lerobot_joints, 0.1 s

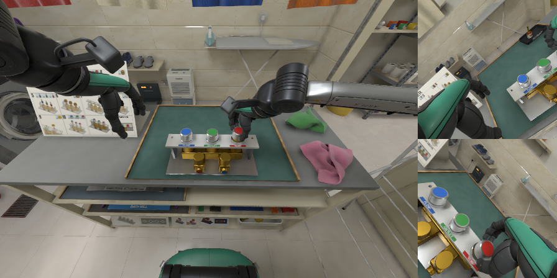R joints 108 53 -97 126 -117 67 -118, 472 -89 139, 0 0 -100, 95 30 0, 40, tips 15 18 124, 23 73 125, 6 73 125, -10 43 56, -22 41 51. L joints 92 73 -59 138 75 -89 58, 412 193 231, -1 -1 -100, -100 7 1, 70, tips 15 -4 125, 24 -89 126, 7 -89 126, -10 -41 66, -22 -39 59. Torso joints 222. Base. Head 1 39. Camera 150 1 451, 68 1 -73, 1 -100 0
{"right_j1.pos": 108.5, "right_j2.pos": 53.3, "right_j3.pos": -97.3, "right_j4.pos": 126.3, "right_j5.pos": -117.4, "right_j6.pos": 67.4, "right_j7.pos": -117.7, "right_grip.pos": 41, "right_thumb_x.pos": 14.9, "right_thumb_y.pos": 18.3, "right_thumb_z.pos": 124.3, "right_index_x.pos": 23.4, "right_index_y.pos": 72.6, "right_index_z.pos": 125.5, "right_middle_x.pos": 6.0, "right_middle_y.pos": 72.9, "right_middle_z.pos": 125.1, "right_ring_x.pos": -9.7, "right_ring_y.pos": 42.8, "right_ring_z.pos": 56.2, "right_little_x.pos": -21.9, "right_little_y.pos": 40.7, "right_little_z.pos": 51.4, "left_j1.pos": 91.5, "left_j2.pos": 72.8, "left_j3.pos": -59.1, "left_j4.pos": 138.0, "left_j5.pos": 75.1, "left_j6.pos": -88.8, "left_j7.pos": 58.5, "left_grip.pos": 73, "left_thumb_x.pos": 14.9, "left_thumb_y.pos": -4.2, "left_thumb_z.pos": 124.6, "left_index_x.pos": 23.6, "left_index_y.pos": -88.6, "left_index_z.pos": 125.8, "left_middle_x.pos": 6.6, "left_middle_y.pos": -89.3, "left_middle_z.pos": 125.6, "left_ring_x.pos": -10.2, "left_ring_y.pos": -40.8, "left_ring_z.pos": 66.1, "left_little_x.pos": -21.7, "left_little_y.pos": -39.4, "left_little_z.pos": 59.2, "t1.pos": 222.3, "forward.pos": 0.0, "left.pos": 0.0, "turn_left.pos": 0.0, "pan.pos": 0.6, "tilt.pos": 38.6}

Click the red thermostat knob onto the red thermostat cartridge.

{"right_j1.pos": 110.0, "right_j2.pos": 53.5, "right_j3.pos": -95.8, "right_j4.pos": 126.2, "right_j5.pos": -114.7, "right_j6.pos": 68.9, "right_j7.pos": -118.7, "right_grip.pos": 55, "right_thumb_x.pos": 14.4, "right_thumb_y.pos": 13.9, "right_thumb_z.pos": 124.3, "right_index_x.pos": 23.4, "right_index_y.pos": 78.9, "right_index_z.pos": 125.5, "right_middle_x.pos": 6.0, "right_middle_y.pos": 78.5, "right_middle_z.pos": 125.1, "right_ring_x.pos": -9.7, "right_ring_y.pos": 41.3, "right_ring_z.pos": 61.2, "right_little_x.pos": -20.8, "right_little_y.pos": 39.1, "right_little_z.pos": 56.0, "left_j1.pos": 91.5, "left_j2.pos": 72.8, "left_j3.pos": -59.1, "left_j4.pos": 138.0, "left_j5.pos": 75.1, "left_j6.pos": -88.8, "left_j7.pos": 58.5, "left_grip.pos": 73, "left_thumb_x.pos": 15.1, "left_thumb_y.pos": -3.9, "left_thumb_z.pos": 124.5, "left_index_x.pos": 23.6, "left_index_y.pos": -88.8, "left_index_z.pos": 125.8, "left_middle_x.pos": 6.6, "left_middle_y.pos": -89.4, "left_middle_z.pos": 125.6, "left_ring_x.pos": -10.2, "left_ring_y.pos": -40.7, "left_ring_z.pos": 65.7, "left_little_x.pos": -21.2, "left_little_y.pos": -39.4, "left_little_z.pos": 58.6, "t1.pos": 222.3, "forward.pos": 0.0, "left.pos": -0.1, "turn_left.pos": 0.0, "pan.pos": 0.6, "tilt.pos": 38.6}
